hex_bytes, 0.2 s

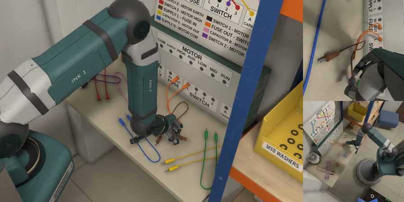R 112 897 741, 58 81 -11, 19 0 98, 1, tips 18 34 106, 19 57 108, 7 43 68. Base. Camera 1717, 1 70 72, 100 -1 0

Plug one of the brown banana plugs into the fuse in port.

7DE8007CB800800800FFF8008008008008008008008017E8800800800
